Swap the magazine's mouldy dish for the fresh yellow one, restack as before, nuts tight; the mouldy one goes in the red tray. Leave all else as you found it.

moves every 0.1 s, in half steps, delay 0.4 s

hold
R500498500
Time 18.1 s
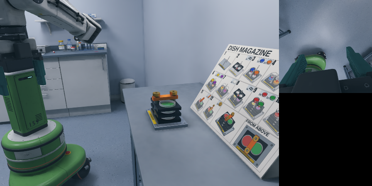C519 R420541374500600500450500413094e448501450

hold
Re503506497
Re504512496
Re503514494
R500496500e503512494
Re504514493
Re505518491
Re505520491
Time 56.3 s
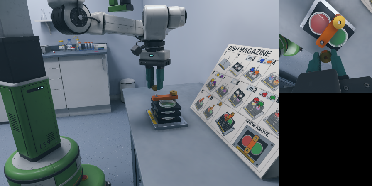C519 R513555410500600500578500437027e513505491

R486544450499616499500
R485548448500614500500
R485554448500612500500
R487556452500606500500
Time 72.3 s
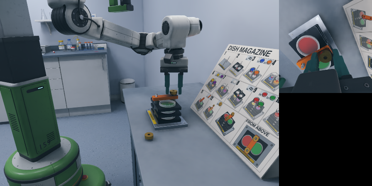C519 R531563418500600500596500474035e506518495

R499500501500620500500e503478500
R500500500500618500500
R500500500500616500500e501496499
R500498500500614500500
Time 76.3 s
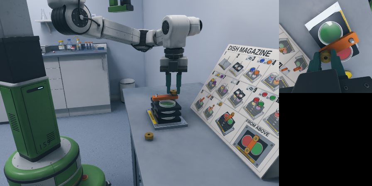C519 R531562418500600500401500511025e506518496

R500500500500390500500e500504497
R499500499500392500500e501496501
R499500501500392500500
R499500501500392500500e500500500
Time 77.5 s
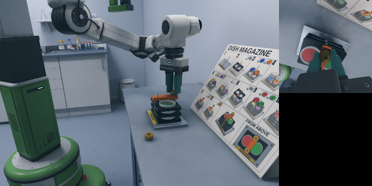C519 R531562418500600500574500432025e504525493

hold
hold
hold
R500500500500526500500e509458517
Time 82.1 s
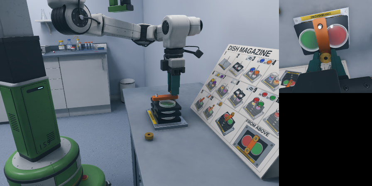C519 R531562418500600500473500596026e507511497

R500498500500380500500
R500498500500380500500e495524493
R500498500500380500500
R500498500500382500500
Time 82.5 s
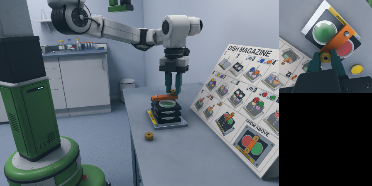C519 R531562418500600500408500539026e506517496

R500498500500386500500e497520494
R499498501500390500500e501496501
R499498501500390500500
R499498501500392500500e500494503
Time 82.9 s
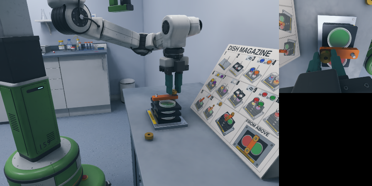C519 R531562418500600500412500453026e505523494

R499498499500392500500e503490503
R499498499500392500500
R499498499500390500500e501500499
R499498499499388501500e500494503
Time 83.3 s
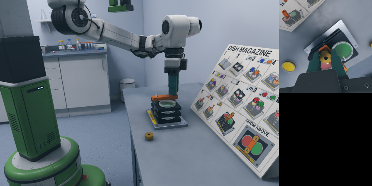C519 R531562418500600500476500403026e504526493

R500498500499388501500e499502499
R500498500500390500500e501498501
R500498500500400500514e500498503
R500498500500440500509
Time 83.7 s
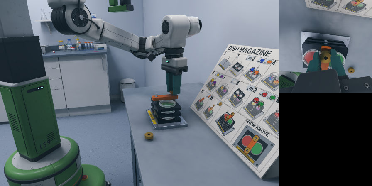C519 R531562418501600500554500416026e504525493

hold
hold
R500498500500500500500
hold
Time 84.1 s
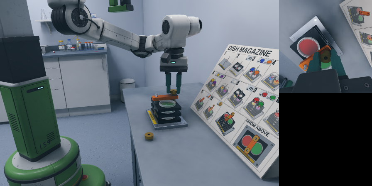C519 R531562418500600500598500480026e504525493

R499500499500510500500e503486506
R499500499500550500500e512434519
R499500501500590500500e514418521
R500498503500608500500
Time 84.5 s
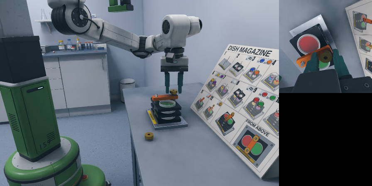C519 R531562418500600500599500489035e504525493

R500498500499610501500e503468508
R500498500500610500500
R500500500500610500500
R499500499500612500500e503480503
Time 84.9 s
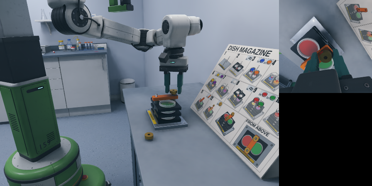C519 R531562418500600500589500455035e506515496

R500500500500612500500
R500498500500610500500
R500500500500610500500
R500500500500610500500
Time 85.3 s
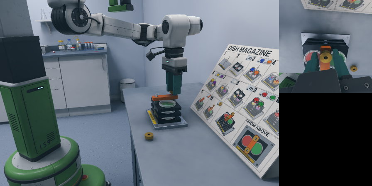C519 R531562418500600500528500404035e507510497

R499498501500610500500
R500498500500610500500e499504501
R500500500500610500500
R500500500500610500500
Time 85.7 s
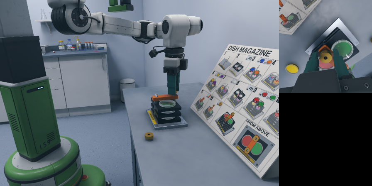C519 R531562418500600500448500415035e508506497

R500498500500610500500e500500500
R500498500500610500500
R500500500500612500500e500504500
R500500500500612500500
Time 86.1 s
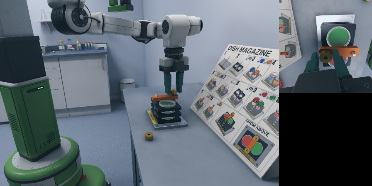C519 R531562418500600500402500480035e507506497

R500500500500610500500
R500498500500610500500e500502500
R499500499500600500482
R499500499500560500500
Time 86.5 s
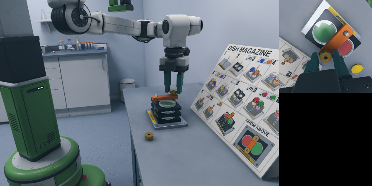C519 R531562418500600500419500559035e508506497

hold
hold
R500498500500500500500
R500498500
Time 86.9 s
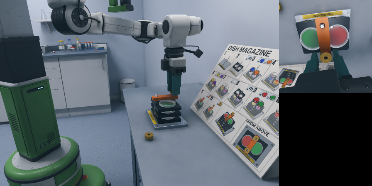C519 R531562418500600500485500599035e508506497

R500498500499490499500
R500498500499450499500
R500498500500410500500
R500498500500392500500e497514500
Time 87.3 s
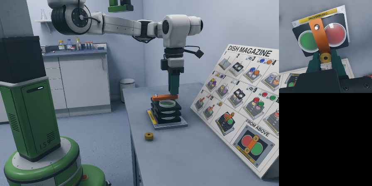C519 R531562418500600500494500600026e508505497

R500498500500390500500
R500498500500390500500
R500498500500390500500
R500498500500390500500e497518497
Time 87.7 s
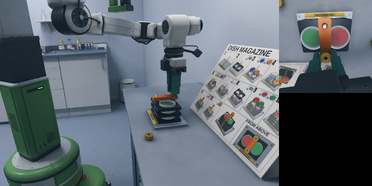C519 R531562418500600500460500592026e507508497

R500498500500388500500
R500498500500388500500e501492501
R499498501500390500500e503482503
R499498501500390500500
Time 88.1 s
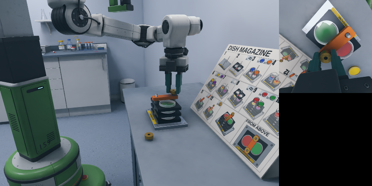C519 R531562418500600500406500533026e507512497

R499498501500390500500e499506499
R499498501500390500500e501488501
R499498501500390500500e501490501
R499498501500388500500
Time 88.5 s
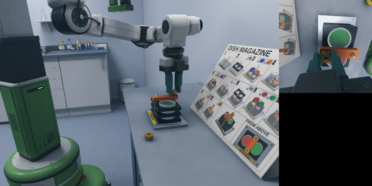C519 R531562418500600500412500453026e507512497

R497498500500388500500e498516496
R499498499499390501500e501488501
R499498499499390501500e502484504
R499498501500390500500
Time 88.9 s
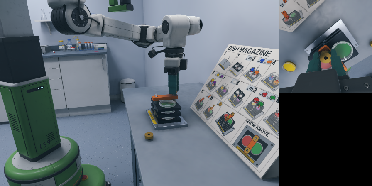C519 R531562418501600500474500403026e507512497

R499498499500390500500e500510497
R499498499500390500500e502488504
R500498500500400500500
R500496500500440500500e501498499
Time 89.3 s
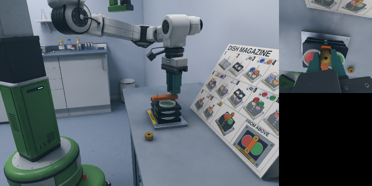C519 R531562418500600500554500416026e507512497

R500494500500478500500
R500494500
hold
hold
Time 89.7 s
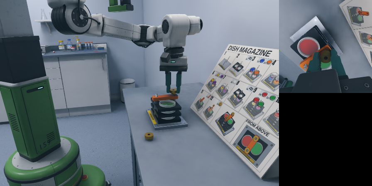C519 R531562418500600500598500479026e507512497

R499480499
R497466494500504500500
R490472472500510500500
R482490446500518500500
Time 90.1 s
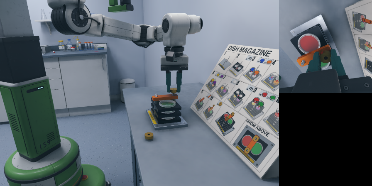C519 R531561418500600500599500489026e507511497

R472512418500526500500e548502436
R464528400500532500500e554510417
R463540393500536500500e552520404
R464546394499536501500e544526402
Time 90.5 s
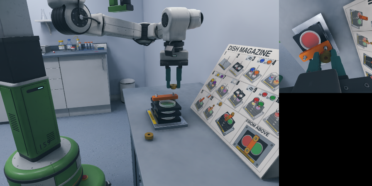C519 R530556416500600500599500486026e509509495

R466550395499534501500e537526401
R466554398499532499500e528528398
R468558405499532499500e519532406
R471560416499528499500e510530415
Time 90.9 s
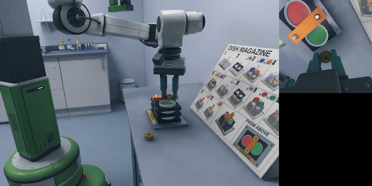C519 R524561396500600501593500464026e520511477

R480556439499520499500e503526438
R489546465500512500500e499522466
R495526487
hold
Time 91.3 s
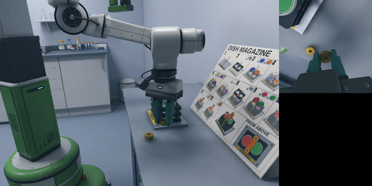C519 R517573374500600500581500442026e527517455

hold
hold
hold
hold
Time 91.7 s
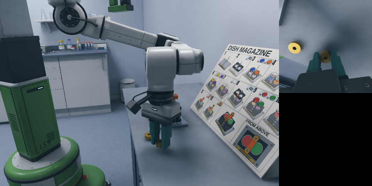C519 R514583365500600501575500434026e527522446

R500498500
R501496499
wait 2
R499500501
hold
R500504500
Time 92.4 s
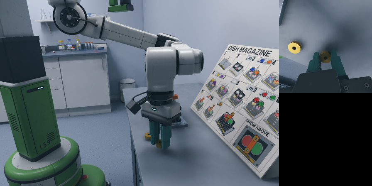C519 R514583365500600500575500434026e527522446

R500514500
R500518500
R500514500
R500508500499500499518
hold
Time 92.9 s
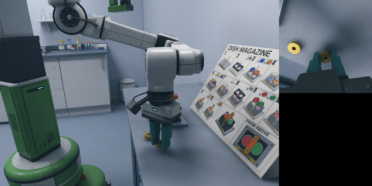C519 R514584365500600500575500434026e527522446

hold
R500500500
hold
hold
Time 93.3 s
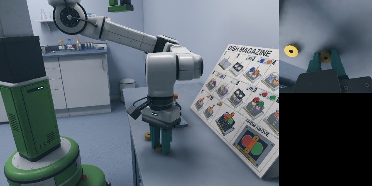C519 R514586365500600500575500434026e526524446

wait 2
R499480501
R500458508500502500500
R505438527500510500500e510460528
R511428550501520501500e508450551
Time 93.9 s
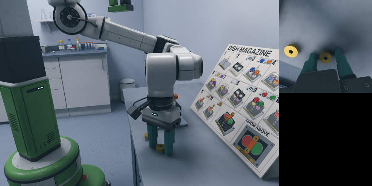C519 R514587365501600500575500434044e526524446

R513430574501528501500e499450575
R517438588500534500500e487456591
R517448597500536500500e476462603
R517456600501538501500e469462602
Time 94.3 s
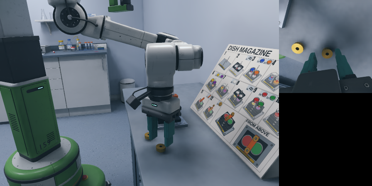C519 R514579367500600500573499431044e527520449

R519462604501538501500e458468605
R519466604500538500500
R517474594500536500500e444490590
R516482583501532501500e448498572
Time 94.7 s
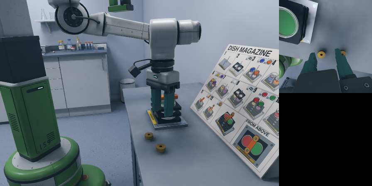C519 R518565385500600500554499416044e525510468

R511492562501524501500e458496554
R508500542500516500500
R504502522501508499500
hold
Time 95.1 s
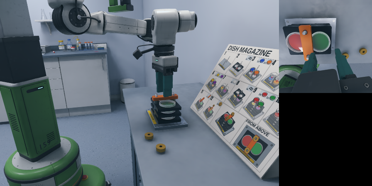C519 R521558407500600499529499404044e514505490

R500500500
hold
hold
hold
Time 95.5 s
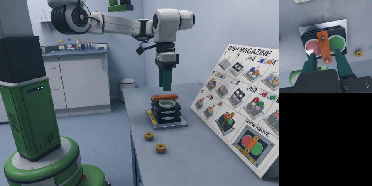C519 R523557417500600499516499401044e507505498

R500510500
R500522500
R500532500
R499534499
R499530499
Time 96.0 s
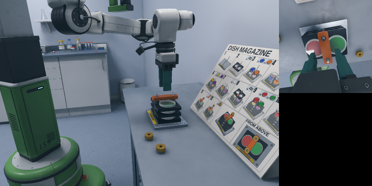C519 R523557417500600500516500401044e507504498

R500522500500500500472
R500512500
R500504500
hold
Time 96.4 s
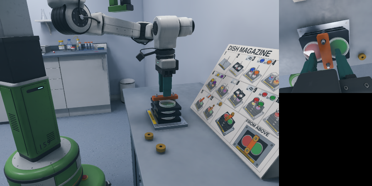C519 R523564417500600500516500401044e506508498

R500500500
hold
hold
hold
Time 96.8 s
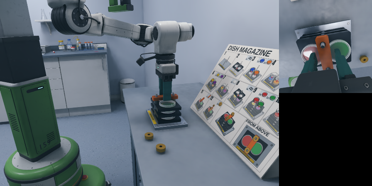C519 R523567417500600500516500401038e506510498

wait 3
R499502499
hold
hold
R499480499
R499456499
R500430500
R500418500e508480497
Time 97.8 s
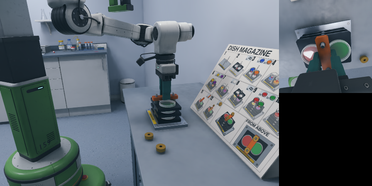C519 R523567417500600500516500401025e506510498

R501434493e514492485
R503464481
R509500457
R514530434e544500443
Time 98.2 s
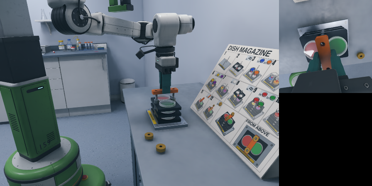C519 R523558417500600500516500401025e507506498

R518554419e548510430
R519566414e543526423
R520576416e535540423
R518580419e528544425
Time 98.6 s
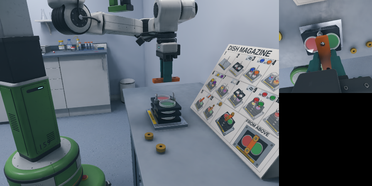C519 R524550412500600500516500401025e512505493

R515582427e520546431
R513580436e513542439
R509568457
R506552476
